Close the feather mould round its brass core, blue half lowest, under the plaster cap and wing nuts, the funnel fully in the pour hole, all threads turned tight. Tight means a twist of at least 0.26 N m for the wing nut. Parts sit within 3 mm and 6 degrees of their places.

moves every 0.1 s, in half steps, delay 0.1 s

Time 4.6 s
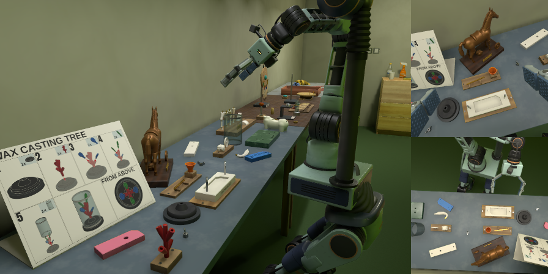C515 R527530545436567538548496587138e635489578

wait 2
R499500503500502500500
R499502507498506501500
R496504512496508502500
R496504517496512502500
R494504522496516502500
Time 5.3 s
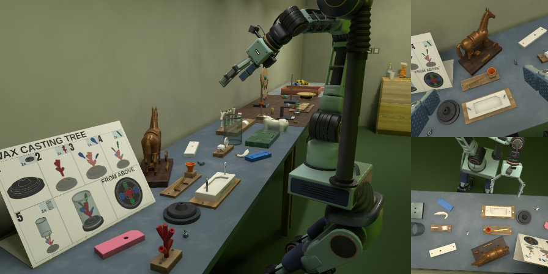C515 R526531548438567541554498584138e635489577

R493506525494518502500e503496481
R493508531493520503500e504496479
R493508535492524506500e502494478
R493510540492528506500e496494476
R493512546492532506500e496494474
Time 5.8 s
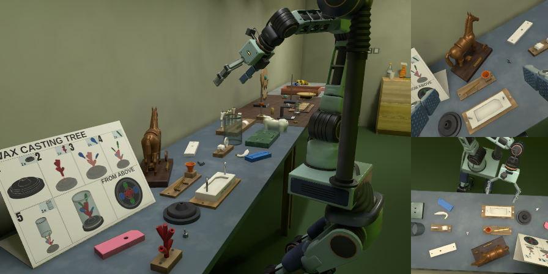C515 R524533557446569548570506571138e635488572

R494512552490536506500e492494471
R495512556490538508500e490492472
R497514560490540508500e488492470
R500518567489544511500e485494469
R502518573489546511500e483494470
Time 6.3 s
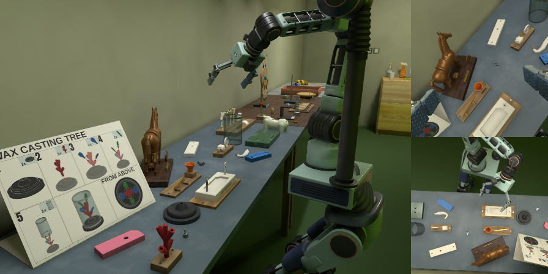C515 R523537572460570559590518539138e632486564

R506520578490548513500e479494470
R511522578490552513500e476494473
R516522584491554515500e470494476
R520524589494556516500e469494478
R528526592494560518500e466496482
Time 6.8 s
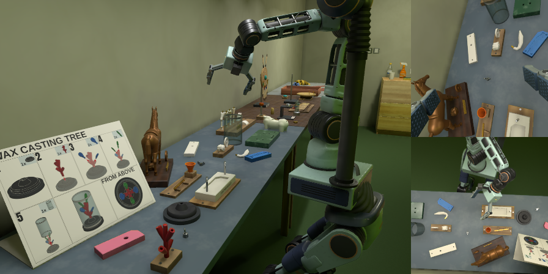C515 R526543595483573566594532489138e625484556

R535528594494560518500e463498485
R543528597496562517500e461498490
R548532595497564519500e457498496
R545538577497560519500e459498500
R529546544492552518500e460500504
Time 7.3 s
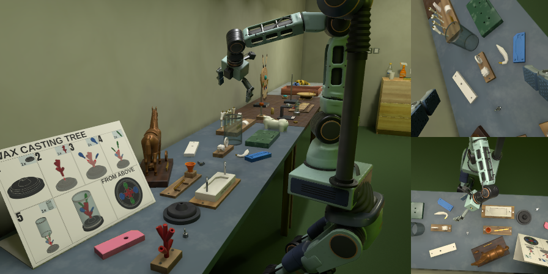C515 R537552620510576565565544438138e614483554

R509554511486544519500
R500562496484540520500
R500566494482542520500
R500564494480544519500
R498562494480544519500e473504529
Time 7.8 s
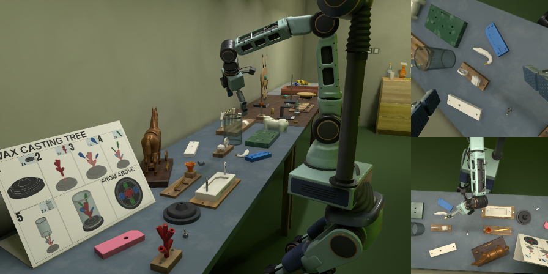C515 R539568621519587546525541412138e604484558

R495562493481546521500e478506535
R497566493475554523500e480508545
R496564495475556523500e484508546
R495550493476552521500e492508542
R492542492476552521500e497508545
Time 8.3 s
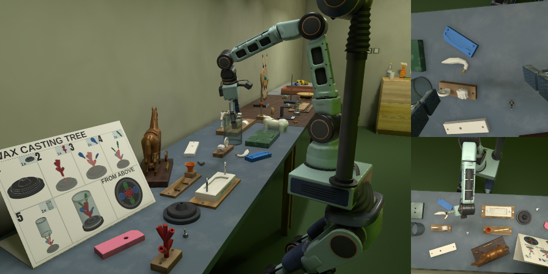C515 R537584619517597518475522406138e599486569

R489538494475552519500e502508547
R488532496477552518500e507510547
R486524497477554518500e515510546
R485516500475554519500e521510545
R482508503474552520500e525510544
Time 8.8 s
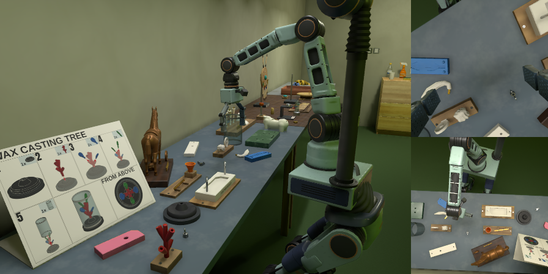C515 R534592618501600491430494429138e602489581

R483506505475552517500e529512544
R491510504474554511500e533516547
R503520501470558506500e539520553
R508526499468560502500e544522553
R510522498468560500500e547524552
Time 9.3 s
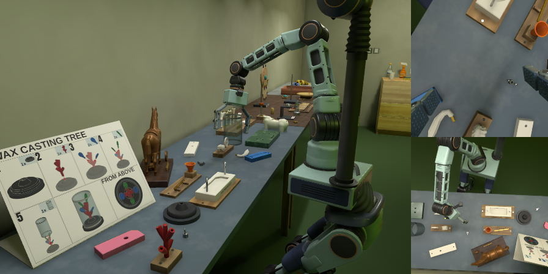C515 R532596618482594470405475479138e611494595

R507512497468556500500e551526546
R506504500470552500500e555526540
R506498500470548500500e558526535
R505492502470546502500e558526530
R504488505472544501500e558524524
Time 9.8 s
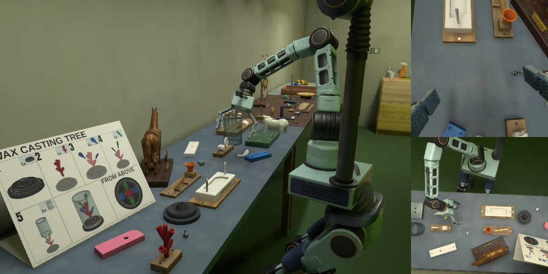C515 R534596618464583457409477534138e626500605

R504486505472542501500e555524518
R504482505475538502500e554524515
R505480507477532503500e551524509
R506478508479528502500e546522507
R504480509479526502500e541520505
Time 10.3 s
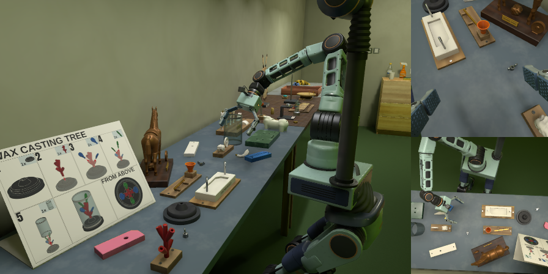C515 R535592620449573455425487564138e638505608

R503480507482524503500e538518504
R505482507484520502500e535516501
R505484507486516502500e530514500
R504486505490514502500e524512501
R504488505492510501500e519508499
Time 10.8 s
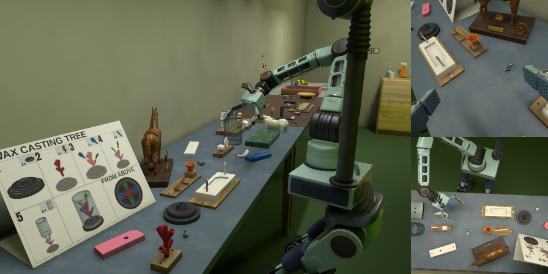C515 R536587622438565456440498580138e649510608

R503492503494508500500e513506499
R499496503496504502500
R500498500
hold
hold
R501516493499500498493
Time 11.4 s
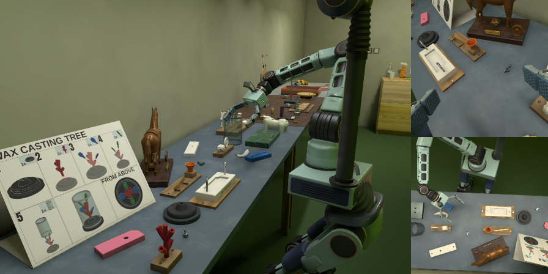C515 R537585622436563456443500582138e651511608

R506536482499500498470
R509560470
R512578460500500500460
R512586456500500500468e516534524
R513582458500500500475
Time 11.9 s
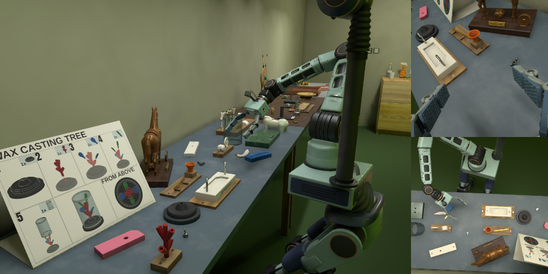C515 R539600615436563455443501582098e653516612

R511562469
R506542478
R502522490
R501506497
hold
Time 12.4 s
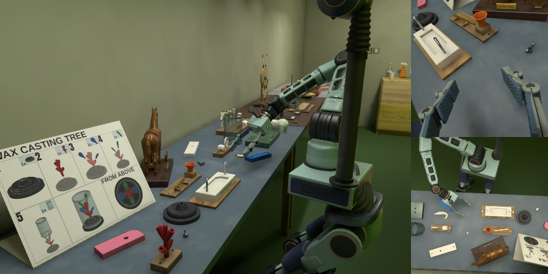C515 R540613609436563455443500582080e655521615

hold
hold
B500497500
B500492500
R501500502 B500485500
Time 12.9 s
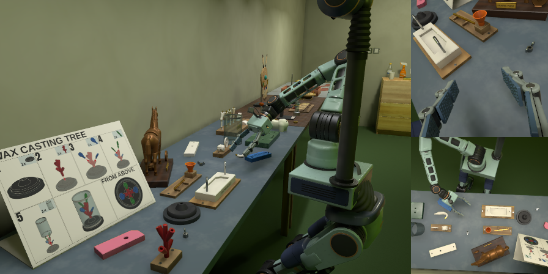C515 R541612610436563456443500582080e655520616

B499480500
B499475500
B499471500
B500468500
B500466500
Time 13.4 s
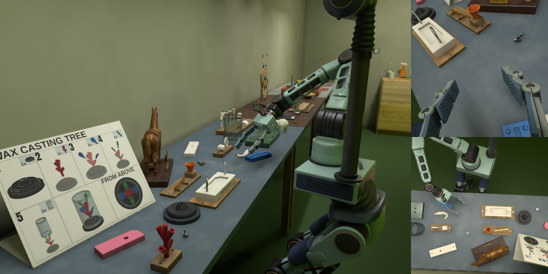C515 R550612621436563456443500582080e664520627

B499465500
B499465501
B499466501
B499468500
B499471500
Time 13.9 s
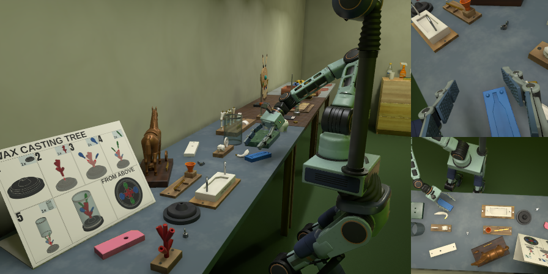C515 R561612634436563455443500582080e674520639

B500475500
B500479500
B500485500
B500491500
hold
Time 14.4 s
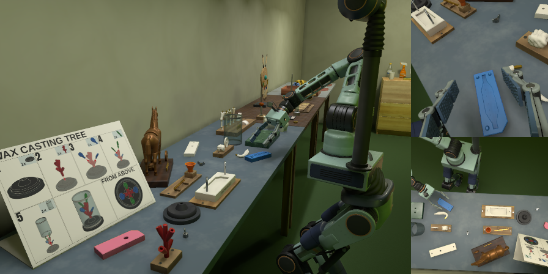C515 R569612643436563455443500582080e682520649

hold
hold
R502516506500500500492
R506534508501500502484
R506548510
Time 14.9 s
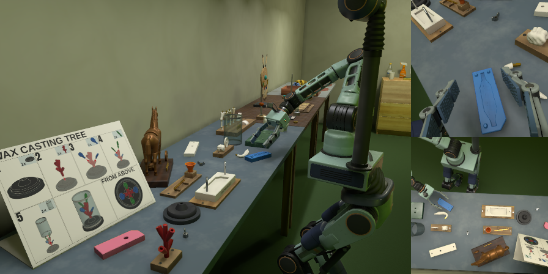C515 R569616644436563456443500582069e682523651

R505556507499498503494
R502548506
R501534502
R500516500
R500504500
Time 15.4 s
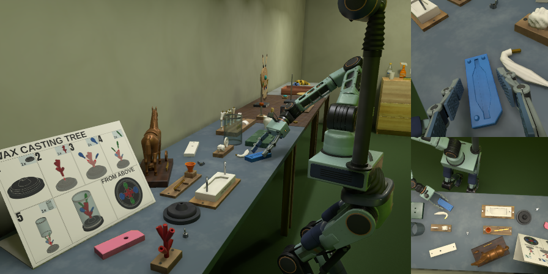C515 R569626645435561454442500582063e682531657

hold
R500500500501500497481
hold
R499500498500500500500
hold
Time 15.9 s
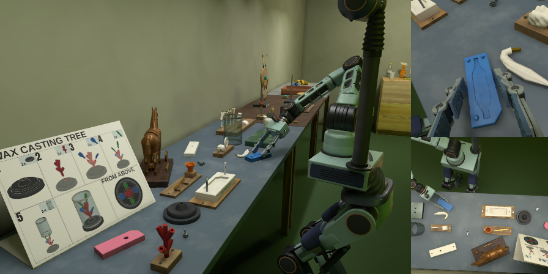C515 R570626645436562455442500582048e681530657

hold
R500500500
R500496500500500500494
R500482500
R499462498e508480482
R492440486500498500500e504468474
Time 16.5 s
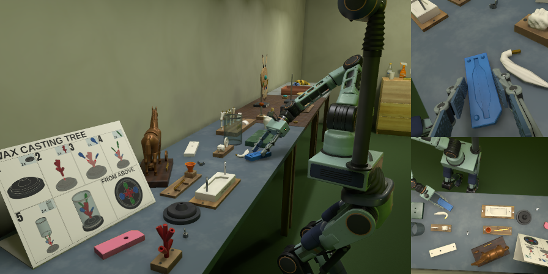C515 R569622645436562455442500582048e682527655

R481428469498496501500
R464442444498490501500
R452464420498486501500
R445476410499484503500
R445478410501484502500e446490516
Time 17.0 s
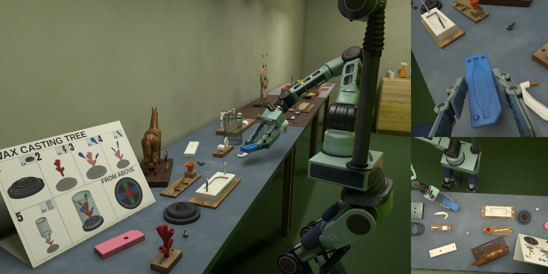C515 R559609628441562449435500576048e674518652

R445478410500484500500e440490516
R445480410500486500500
R445478410499486503500
R445478408499486503500
R443478411498484501500
